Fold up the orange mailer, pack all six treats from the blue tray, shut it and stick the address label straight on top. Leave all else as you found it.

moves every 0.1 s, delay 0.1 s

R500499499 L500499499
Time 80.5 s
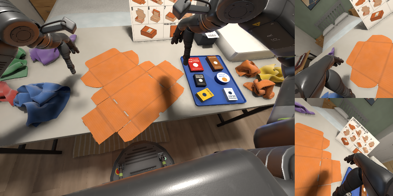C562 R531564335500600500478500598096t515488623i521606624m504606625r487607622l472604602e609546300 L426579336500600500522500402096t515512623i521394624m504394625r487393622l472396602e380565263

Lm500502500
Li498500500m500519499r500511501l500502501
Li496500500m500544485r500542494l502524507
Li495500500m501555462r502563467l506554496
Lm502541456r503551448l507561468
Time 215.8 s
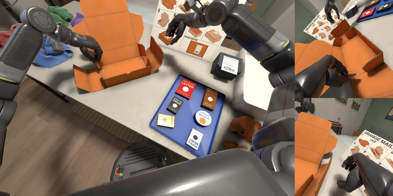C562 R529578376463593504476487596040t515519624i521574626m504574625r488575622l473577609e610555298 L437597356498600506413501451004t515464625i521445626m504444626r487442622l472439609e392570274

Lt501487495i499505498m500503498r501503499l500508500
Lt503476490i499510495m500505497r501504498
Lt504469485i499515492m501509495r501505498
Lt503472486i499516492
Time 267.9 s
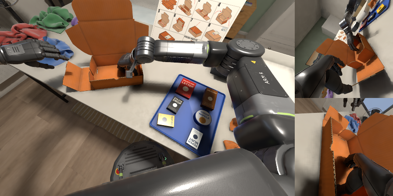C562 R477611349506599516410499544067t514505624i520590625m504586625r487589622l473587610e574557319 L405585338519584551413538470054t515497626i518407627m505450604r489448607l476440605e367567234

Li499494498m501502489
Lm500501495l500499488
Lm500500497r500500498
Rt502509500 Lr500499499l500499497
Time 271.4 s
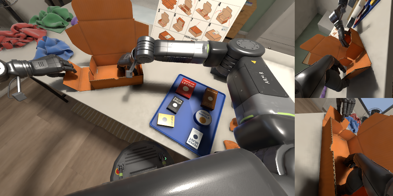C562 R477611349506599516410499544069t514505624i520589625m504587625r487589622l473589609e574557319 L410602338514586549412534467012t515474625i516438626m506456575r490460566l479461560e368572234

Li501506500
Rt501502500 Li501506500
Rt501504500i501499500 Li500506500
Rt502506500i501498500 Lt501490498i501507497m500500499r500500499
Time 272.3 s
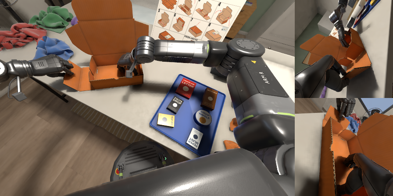C562 R477611349506599516410499544068t514505624i520589625m504587625r487589622l473589609e574557319 L410602338514586549412534467000t515470624i518455623m506456573r491460566l479461559e368572234

Rt502505500i501498500 Lm500500497r500500497l501499497
Rt502508500i501497500m500499500 Lt503470488i505526483m500500497r500500497l501499497
Ri501496500 Lt504471488m500500497
Rt502507500i501497500 Lm500500497r500500497l500500498
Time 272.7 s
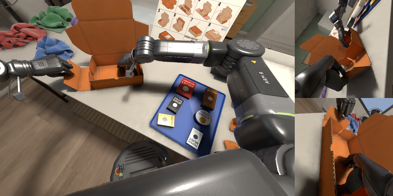C562 R477611349506599516410499544068t514505624i520589625m504587625r487589622l473589609e574557319 L410602338515586549412534467000t515467623i518456623m506456569r490460562l479460555e368572234

Rt502505500 L501500501499500501500m500500497l500500498
Rt502504501i501498501m500501500
Rt502503501 Lm500500497r500499498l500499498
hold
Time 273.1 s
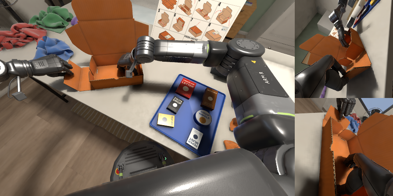C562 R477611349506599516410499544068t514505624i520589625m504587625r487589622l473589609e573557319 L410602338514586549412533467000t515467623i518456623m506456566r490460559l479460553e368571234

hold
Rt502505500i501498500 Lm500499499r500499499l500499499
Rt502507500i501497500m500499500
Rt502508500i501496500
Rt502506500i501497500 Lt505471488r499499499
Rt502505501
Rt502503501i501498501m500501500 L502494501499499502500
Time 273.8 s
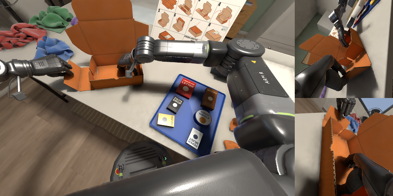C562 R477611349506599516410499544068t514505624i520589625m504587625r487589622l473589609e574557319 L410602338514586549412533467000t515467623i518456623m506455563r490458556l478458551e368571234

L507482502497497505500
L513472503496496508500
Rt502505500 L518470504495496510500
Rt502509500i501496500m500499500 L522472504494495511500
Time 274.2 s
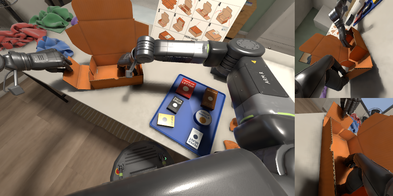C562 R477611349506599516410499544068t514505625i520589625m504587625r487589622l473589609e574557319 L413595339505589545411525462000t515467623i518456623m506455563r490458556l478458551e368568236

Rt502510500i501495500m500498500 L525474505494495511500e505482526
Rt502509500m500499500 L527477505494494512500e508482530
Rt502507500i501496500 L530481506493494512500e512484535
Rt501505500i501497500m500501500 L532484506493494513500
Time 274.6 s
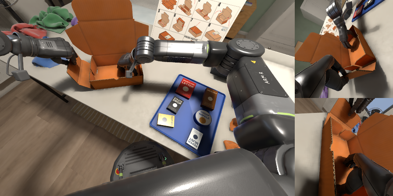C562 R477611349506599516410499544068t514505624i520589625m504586625r487589622l473589609e573557319 L422586341487592537411506454000t514466623i518456623m506455563r490458556l478458551e370561246

Rt501504501i501498501 L534488507493494514500
L534492506492493514500
Rt501503500m500501500 L532496506492493514500
L529500506492493514500
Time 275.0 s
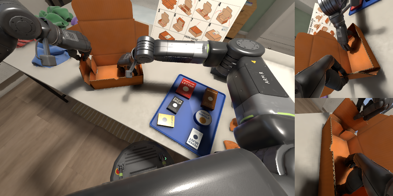C562 R477611349506599516410498544068t514504625i520588625m504587625r487589622l473589609e573557319 L434583343467591525417485446000t514466623i518456623m506455563r490458556l478458551e378556263

Rt502507500i501497500m500499500 L528502506492493515500
Rm500499500 L523501504493495513500t508472488r500499499
Rt501505501i501498500 L514499502496497507500
Ri501499501m500501500
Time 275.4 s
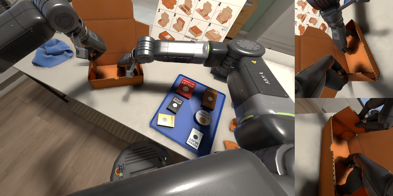C562 R477611349505599516410497544068t514504624i520588625m504587625r487589622l473589609e574557319 L442584344448585513427464442000t513466623i518456623m506455563r490457556l478458551e390551277

Rt501503500
hold
Ri501500500
Rt501503500 L499497498501502498500
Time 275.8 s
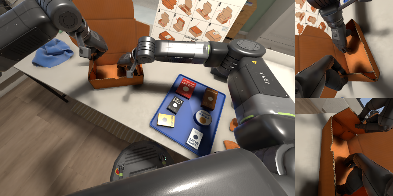C562 R477611349505599517410497544068t514504624i520588625m504587625r487589622l473589609e574558319 L443584344448584512428464442000t513466623i518456623m506455563r490457556l478458551e392550279

L488497496503504494500
Rt501502501 L478498494504505491500t510472488i506526484
L472499493505505490500
L471500493505505489500e472508466
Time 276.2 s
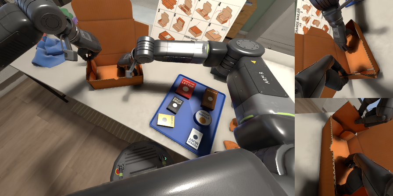C562 R477611348506599516410499544068t513505624i520589625m504587625r487589622l473589609e573557319 L437583343456588519422473444000t514466623i518455623m506455563r490457556l478458551e386552273

L472501494505505489500
R504512499500500499500 L477500495504503492500
L488499497502502496500
hold
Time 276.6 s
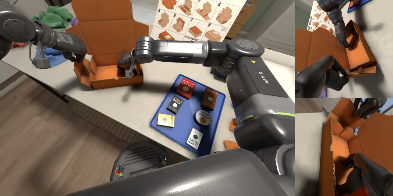C562 R477611349507598516410499544068t513505624i520588625m504587625r487589622l473589609e573557319 L427584341469591527416487447000t514466623i518455623m506455563r490457556l478458551e376556260

L501498500i506525485
hold
Lt507477491i504521488
Lt503491497i502508496
Lt500501500i500499500
Lt500501500i499499500
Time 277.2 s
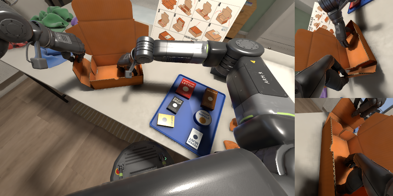C562 R477611349507598516410499544068t513505624i520588625m504587625r487589622l473589609e573557319 L427584341470591527416488448000t514467623i519455624m506455563r490457556l478458551e375556259

L501499499t500502500i498499500
Lt500502500i499499501
L501500500t500504500i499495501m500500501r500501501l500500501
Lt501510500i497482501m500501505r500502504l500502504
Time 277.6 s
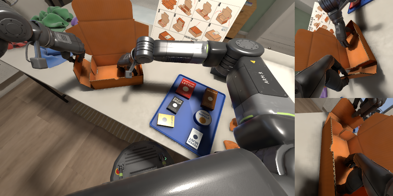C562 R477611349507598516410499544068t513505624i520588625m504587625r487589622l473589609e573557319 L427584341469591527416487448001t514469624i518452624m506455563r490457556l478458551e375556259

Lt500513500i497479501m500502507l501503504
Lt500516500i498477500m500501507r500501507l500501504
Lt500515501i499482500m500500505l501500502
Li500489500m500499503r500500504l500500502
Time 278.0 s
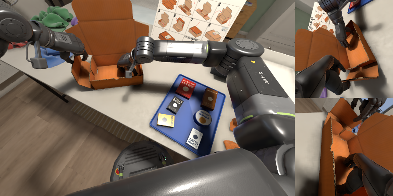C562 R477611349507598516410499544068t513505624i520588625m504587625r487589622l473589609e573557319 L427584341469591527416487448024t514483624i515431626m506457570r490459560l478461555e375556259

Lt501504500m500500503r500500502
Lt500499500m500500502r500500502l500500502
Lt500497500
Ll501500502
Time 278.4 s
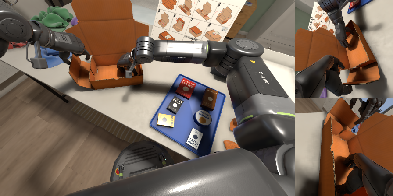C562 R477611349507598516410499544068t513505624i520588625m504587625r487589622l473589609e573557319 L427584341469591527416487448038t515492624i515420626m506457574r490459565l478461557e375556259

hold
L498499500
L495499499l500500501
L493498499501500499500t500499500
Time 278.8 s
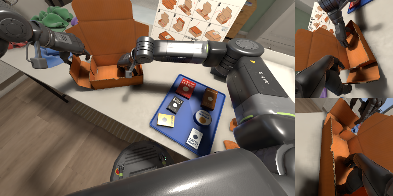C562 R477611349507598516410499544068t513505624i520588625m504587625r487589622l473589609e573557319 L427584341469591527416487448036t515490625i515420626m506457574r490459566l479461559e375556259

L493495498501501498500t500498500
L494487498501501498500t500497500
L495479499501501498500
L496475500502501497500
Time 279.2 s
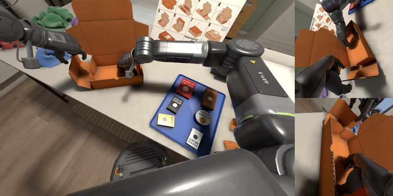C562 R477611349507598516410499544068t513505624i520588625m504587625r487589622l473589609e573557319 L424583341471592528415489448035t515489625i515420626m506457574r490459566l478461560e374556256

L497476500
L498483500501501498500
hold
hold
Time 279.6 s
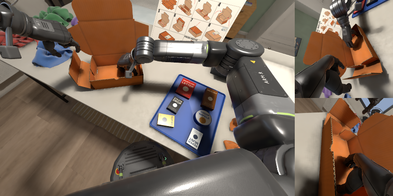C562 R477611349507598516410499544068t513505624i520588625m504587625r487589622l473589609e573557319 L422573341475592531414494449033t515487625i515420626m506457574r490459566l478461560e373553256

hold
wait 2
L502500500
hold
hold
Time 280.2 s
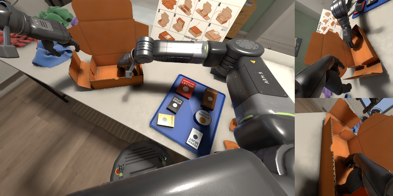C562 R477611349507598516410499544068t513505624i520588625m504587625r487589622l473589609e573557319 L422573341476592531414494449033t515487625i515420626m506457574r490459566l478461560e373553256

L501499500
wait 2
Li500498500
Lt500505501i501493501m499499510r500501504l501501501
Lt500514501i503484501m499492530r500501521l502504511
Lt500521499i505482500m498465546r498478548l500493535
Lt500519497i503485498m499446538r496447551l495462547
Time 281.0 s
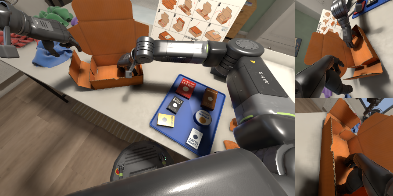C562 R477611349507598516410499544068t513505624i520589625m504587625r487589622l473589609e573557319 L422573341476592531414494450051t515496626i517408627m505454596r490462580l480464567e373553256

Li502490498m499452520r497435531l491434529
Li502494498r500460508l493448509
Lm500486500r501483498l498473495
Lr501493498l500490495
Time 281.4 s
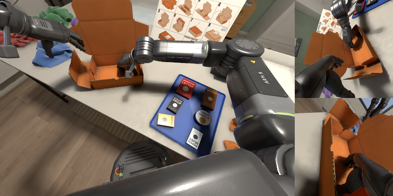C562 R477611349507598516410499544068t513505624i520589625m504587625r487589622l473589609e573557319 L422573341476592531414494449096t515511623i520396625m504401626r487400623l472406607e373553256

Lr500494499
hold
Lt500499501i500499500r500501500l500499500
L496500500500502498500t500487502i500504500m500506500r500507500l500506503
L489501500501504495500t500482502i500510500m500511500r500512500l500510505
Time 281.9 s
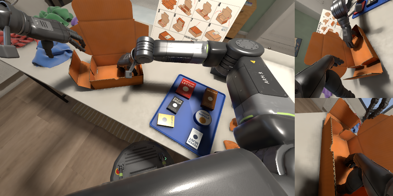C562 R477611349507598516410499544068t513505624i520588625m504587625r487589622l473589609e573557319 L422573341476592531414494450096t515512623i521398625m504394626r487393622l472399604e373553256

L483502501501506492500t501486501i500511500m500511500r500512500l500509504
L481502501501507491500t500491500i500510500m500511500r500512500l500509503
L481503501501507491500t500490500i500511500m500512500r500512500l500511501
L482502501501507491500t500489500i500511500m500512500r500512500l500511500
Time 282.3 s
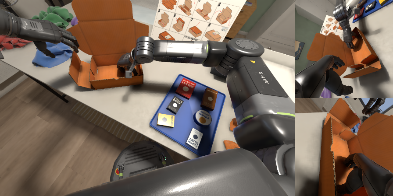C562 R477611349507598516410499544068t513505624i520588625m504587625r487589622l473589609e573557319 L416574341487594533410503456071t515494625i521410626m504407626r488408622l472410609e371556252

L482502501501507491500i500510500m500512500r500511500l500503500
L482503501501507491500t500498500i500505500m500505500r500505500l500502500e498504494
L485504501501507491500t500498500i500503500m500505500r500503500
L489506501501506492500t500494499i500504499m500502499
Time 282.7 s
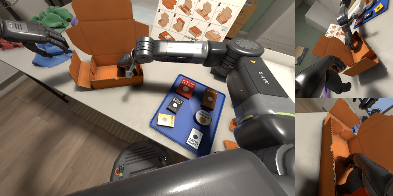C562 R477611349507598516410499544068t513505624i520588625m504587625r487589622l473589609e573557319 L409575341503594535407516466048t515484625i521422626m504421626r488422622l472418609e370559248

L494508501500505493500t500499500i500501500m500502500
L496509501500505494500
L497509502501504493500t500502500
L497510501501504493500
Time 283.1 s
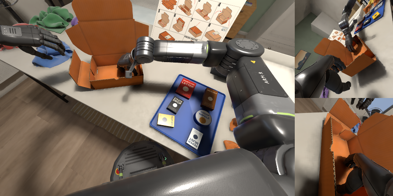C562 R477611349507598516410499544068t513505624i520588625m504587625r487589622l473589609e573557319 L406578341516592535407526474044t515482625i521424626m504423625r488422622l472421609e371561249

L497510501501504493500
L497510501501504493500
L498510501501504493500
L499511501501505493500
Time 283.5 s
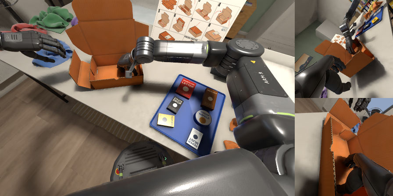C562 R477611349507598516410499544068t513505624i520588625m504587625r487589622l473589609e573557319 L405582342527589536409536479045t515483624i521423626m504423626r488422622l472421609e372565249

L501514502501505493500
L503516502501505493500
L506516502501504493500
L510516503501504492500
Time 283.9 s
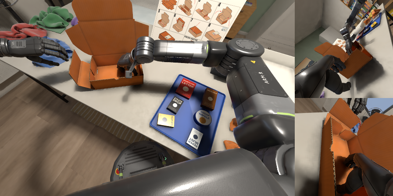C562 R477611349507598516410499544068t513505624i520588625m504587625r487589622l473589609e573557319 L405587342537586535412544485045t515483624i521423626m504423626r488422622l472421609e374570252

L517509504501503492500
L524500505502502493500e505507504
L529495505502502495500
L531495505501501496500
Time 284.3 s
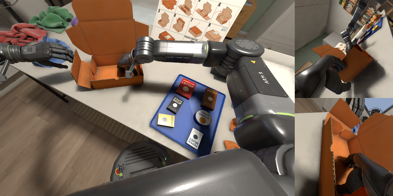C562 R477611349507598516410499544068t513505624i520588625m504587625r487589622l473589609e573557319 L412592344550580534417555491045t515483624i521424626m504423626r488423622l472421609e377574254

L533498506501501497500
L532501506
L532505505499499502500
L530508504498498507500e500498503
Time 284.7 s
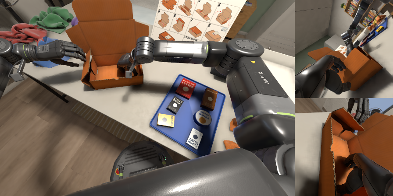C562 R477612349507598516410499544068t513505624i520588625m504587625r487589622l473589609e573557319 L424591346553577535419559493044t515483624i521424626m504423626r488423622l472421609e379577256

L526507503497497512500
L521505502496496516500i500499500
L513503501496496513500
L506501500
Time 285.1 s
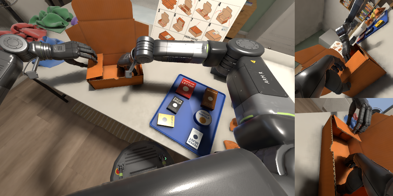C562 R477611349507598516410499544068t513505624i520588625m504587625r487589622l473589609e573557319 L434593347543584534413549489044t515483624i521424626m504423626r488423622l472421609e379574257

Rt502501500 Li501500499
hold
hold
hold
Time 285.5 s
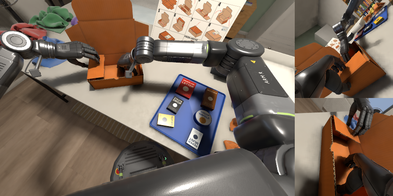C562 R477611349507598516410499544068t513505624i520588625m504587625r487589622l473589609e573557319 L435594347535588532410541485045t515483624i521423625m504423626r488423622l472421609e379573258

L502502501498499507500i500502501m500503500r500503500l500503500
L504504501497498513500t500494499m500502499r500506500l500506500
L505505501496498516500t501484498i499507500m500504499r500502500l500502500
L505506501496498516500t502476495i499511498m500506499r500504500l500503500
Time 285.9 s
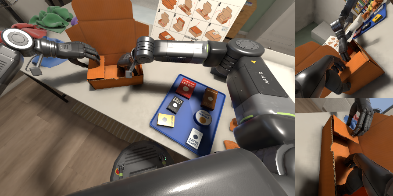C562 R477611349507598516410499544068t513505624i520588625m504587625r487589622l473589609e573557319 L436595347527591531407533483043t515482624i522424625m504425625r488425622l472424609e379571259

L505507501496497517500t502482496i499510498m500504499r500502500
L506509501496497516500t502488498m500504500r500504500l500505500
L506511501497499512500t501494499i500502500m500501500r500504500l500504500
L506515501497500508500t502498500i500499500
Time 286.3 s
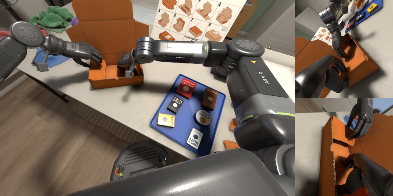C562 R477611349507598517410499544068t513504624i520588625m504587625r487589622l473589609e574557319 L435598348503596526403510478027t514472623i521431624m504430624r488429622l472427609e380565263

L505517500498501504500t501499500i501496501m500498500
L504517500t501500500e501502500
L502512499t501500500i500497501m500498501e500502499
L501505500500501500500
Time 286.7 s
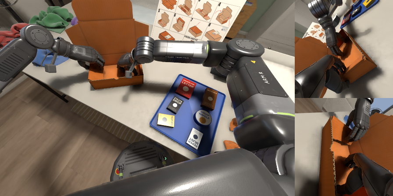C562 R477611349507598516410499544068t513505624i520588625m504587625r487589622l473589609e573557319 L436604347496597524402502478033t514477624i521428625m504429624r488432622l472430609e381565265

Lt501499500
L502501500t501500500
hold
L501501500t501492499i500503499m500502499
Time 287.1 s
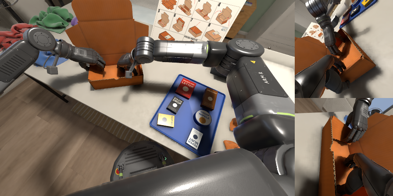C562 R477611349507598516410499544068t513505624i520589625m504587625r487589622l473589609e573557319 L436605348496597524402502479036t514478624i521426625m504428625r488432622l472430609e381566265

L499501499t502481496i500508499m500505499
L498501499t503471491i500514497m500507498
L498501499t503471490i500514497m500507498
L500500499500501500500t504473490i500514496m500508498r500502500l500502500
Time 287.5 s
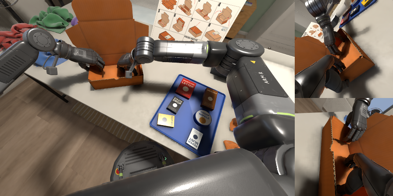C562 R477611349507598516410499544068t513505624i520588625m504587625r487589622l473589609e573557319 L435605347496597524402501479028t514474624i521430625m504430625r488432622l472430609e381566264

L500500499t504476491i500514496m500508498r500503500l500504500
L500500499t504477492i499515496m500508498r500503500
L499500499t504477491i499515496m500509497r500503500l500503500
L499500499500501500500t504477492r500505498l500502500
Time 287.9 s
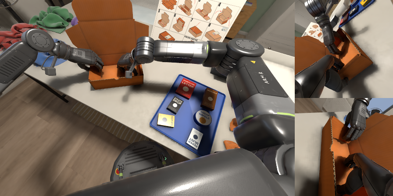C562 R477611349507598516410499544068t513504624i520588625m504587625r487589622l473589609e573557319 L434606347496597524402501480019t514467622i521433625m504433625r488434622l472432609e381566264

L498501499i500516496m500510497l500502500
L498501499t505477492r500505498
hold
hold
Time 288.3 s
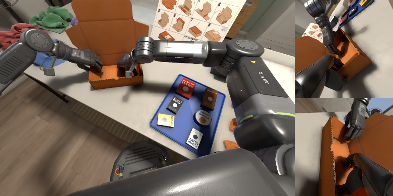C562 R477611349507598516410499544068t513505624i520589625m504587625r487589622l473589609e573557319 L433606347497597524402501481016t514465622i521434625m504434625r487436621l472435609e380566264

L500501499t505480492i499516495m501510496
hold
hold
L500499499t504486495i500511496m500507497r501503499
L500498499t503491498i500508498m500506498
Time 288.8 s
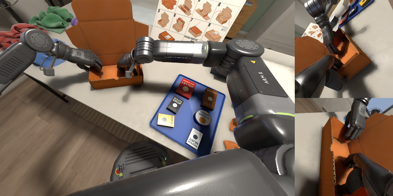C562 R477611349507598516410499544068t513505624i520589625m504587625r487589622l473589609e573557319 L433606347497597524402501481015t514464622i521434625m504434625r487436621l472436609e380566264

L500497499t503494499i500507498r500502500
Lt503496499i500505498r500501500
Lt503497499i500506498m500505498
Lt503498499i500505499
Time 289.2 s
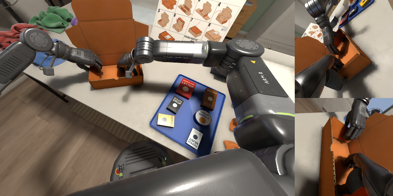C562 R477611349507598516410499544068t513505624i520589625m504587625r487589622l473589609e573557319 L433605346497597524402501481017t514466623i521434625m504435625r487436622l472436609e380566264

Li500504499m500504498
Lt502498500
Lt501498500i500503499m500503499
Lt501499500
Lt501491497i499506498m500505498
Lt502481493i499512497m501508497r500503499
